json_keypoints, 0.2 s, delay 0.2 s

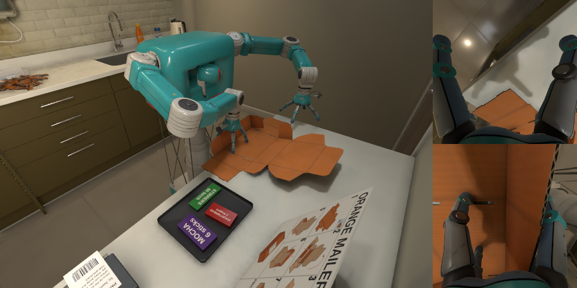R 298 -52 815, -5 0 -100, -72 70 3, 126, tips 0 -73 123, 72 0 123, 0 72 123, -73 0 123. L 447 314 838, 0 -3 -100, 99 10 0, 126, tips 0 94 108, 95 0 109, 0 -95 109, -95 0 109. Base. Camera 795 -690 1377, -55 60 -58, 75 66 -3
{"right": {"points": [303.5, -52.4, 934.9, 350.2, -103.4, 812.6, 245.6, -1.4, 817.5], "thumb": [0.0, -72.6, 123.0], "index": [72.3, 0.0, 123.2], "middle": [0.0, 72.2, 123.2], "ring": [-72.6, 0.0, 123.2]}, "left": {"points": [446.9, 317.2, 957.5, 519.5, 321.3, 837.4, 374.2, 306.0, 837.8], "thumb": [0.0, 94.4, 108.0], "index": [94.9, 0.0, 108.8], "middle": [0.0, -95.4, 108.6], "ring": [-94.8, 0.0, 108.8]}, "base": [0.0, 0.0, 0.000]}

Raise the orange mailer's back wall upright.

{"right": {"points": [304.2, -53.7, 929.6, 344.0, -101.0, 806.2, 246.5, -5.5, 813.8], "thumb": [0.0, -64.5, 125.3], "index": [72.0, 0.0, 123.9], "middle": [0.0, 72.8, 123.5], "ring": [-65.2, 0.0, 125.4]}, "left": {"points": [528.7, 323.4, 940.3, 606.8, 316.9, 823.7, 461.2, 307.4, 818.2], "thumb": [0.0, 95.0, 107.7], "index": [94.9, 0.0, 108.2], "middle": [0.0, -94.9, 108.0], "ring": [-94.7, 0.0, 108.2]}}
